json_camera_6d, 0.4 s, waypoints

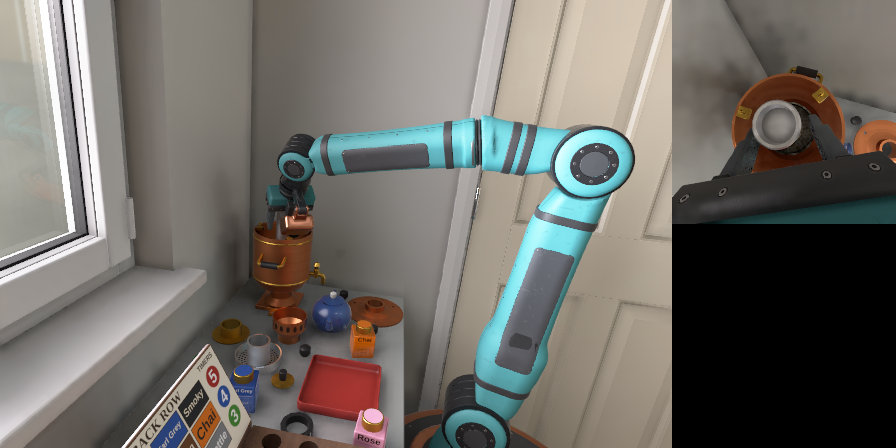R -135 -1 1038, -25 65 72, 93 -3 36, 64. Camera 558, 8 -95 -30
{"arm": {"position": [-0.135, -0.001, 1.038], "rotation": [-0.258, -0.758, 0.599, 0.933, -0.035, 0.358], "gripper": 0.064}}

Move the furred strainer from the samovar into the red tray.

{"arm": {"position": [-0.138, 0.045, 1.053], "rotation": [-0.259, -0.757, 0.600, 0.932, -0.034, 0.360], "gripper": 0.064}}
